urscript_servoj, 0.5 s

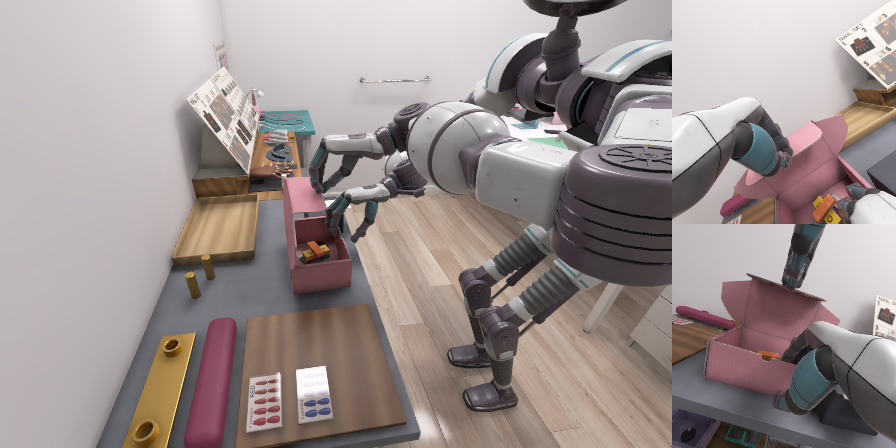R joints 68 33 -70 127 -9 -73 84, 637 74 864, 42 33 -85, 89 2 45, 45, tips 21 25 153, 30 91 155, 6 91 154. L joints 117 52 -96 134 18 -82 91, 700 121 1038, 48 1 -88, -88 -2 -48, 0, tips 21 -49 153, 30 -62 155, 6 -60 154. Torso joints 426. Base. Camera 696 833 1375, -4 -84 -54, -100 4 0
servoj([1.1787, 0.5776, -1.2263, 2.2140, -0.1637, -1.2728, 1.4607]) # right
rq_move(158) # right
set_thumb([0.021, 0.025, 0.153]) # right
set_index([0.030, 0.091, 0.155]) # right
set_middle([0.006, 0.091, 0.154]) # right
servoj([2.0354, 0.9134, -1.6713, 2.3376, 0.3226, -1.4306, 1.5923]) # left
rq_move(255) # left
set_thumb([0.021, -0.049, 0.153]) # left
set_index([0.030, -0.062, 0.155]) # left
set_middle([0.006, -0.060, 0.154]) # left
set_torso([0.426])
set_base([0.000, 0.000, 0.0000])

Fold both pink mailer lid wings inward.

servoj([1.1777, 0.5775, -1.2269, 2.2127, -0.1649, -1.2718, 1.4614]) # right
rq_move(159) # right
set_index([0.030, 0.090, 0.154]) # right
servoj([1.9625, 0.9075, -1.7079, 2.3123, 0.1692, -1.4120, 1.6310]) # left
set_thumb([0.023, -0.059, 0.150]) # left
set_index([0.030, -0.058, 0.153]) # left
set_middle([0.007, -0.061, 0.153]) # left
set_base([0.000, 0.000, -0.0003])
